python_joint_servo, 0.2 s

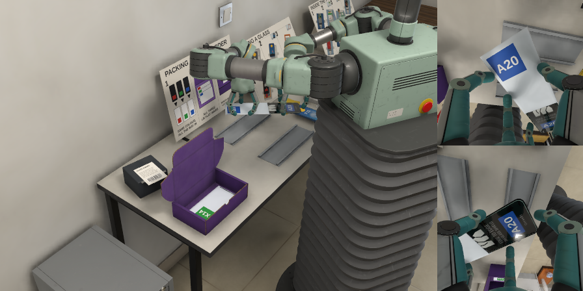R joints 85 2 -106 88 -120 87 53, 451 70 158, 0 1 -100, -99 -16 0, 93, tips 0 -55 146, 47 27 146, -48 28 146. L joints 83 45 -101 100 -124 89 10, 493 251 160, 0 -1 -100, 94 -35 0, 72, tips 0 59 146, 28 -23 146, -29 -23 146. Torso joints 490. Base. Camera -915 899 1134, 75 -29 -60, -37 -93 0
right.servo_j([1.486, 0.031, -1.846, 1.533, -2.093, 1.523, 0.918])
right.gripper.move(0.093)
right.move_thumb(0.000, -0.055, 0.146)
right.move_index(0.047, 0.027, 0.146)
right.move_middle(-0.048, 0.028, 0.146)
left.servo_j([1.450, 0.794, -1.769, 1.750, -2.165, 1.549, 0.176])
left.gripper.move(0.072)
left.move_thumb(0.000, 0.059, 0.146)
left.move_index(0.028, -0.023, 0.146)
left.move_middle(-0.029, -0.023, 0.146)
torso.move(0.490)
base.move(0.000, 0.000, 0.000)

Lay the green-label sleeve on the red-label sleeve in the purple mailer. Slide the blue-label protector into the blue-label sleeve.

right.servo_j([1.446, 0.157, -1.799, 1.705, -2.201, 1.399, 1.033])
right.gripper.move(0.092)
right.move_thumb(0.000, -0.054, 0.146)
right.move_middle(-0.047, 0.027, 0.146)
left.servo_j([1.450, 0.793, -1.769, 1.751, -2.165, 1.550, 0.177])
left.gripper.move(0.058)
left.move_thumb(0.000, 0.041, 0.146)
left.move_index(0.020, -0.012, 0.143)
left.move_middle(-0.021, -0.012, 0.143)
